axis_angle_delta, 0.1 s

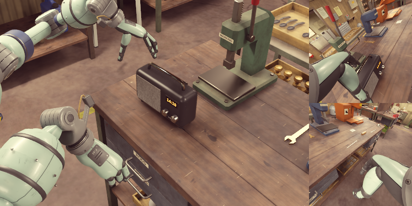R 511 48 1054, -10 36 -93, 94 -26 -20, 30, tips 15 16 124, 16 79 125, 6 44 75, -10 40 66. L 393 507 1084, 7 -7 -99, -89 -46 -3, 96, tips 15 12 123, 21 -106 124, 4 -106 125, -13 -107 122. Camera 806 -469 1775, -26 72 -65, 94 34 0

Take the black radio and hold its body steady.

right position: -0.1 1.5 -1.8; rotation: 0.74 0.33 -0.59 9.0; gripper: 2.9; thumb: 0.0 -0.1 0.0; index: 0.0 -0.3 0.0; middle: 0.0 0.0 0.0; ring: 0.0 0.0 0.0
left position: 2.3 1.3 -0.9; rotation: -0.12 -0.12 0.98 8.9
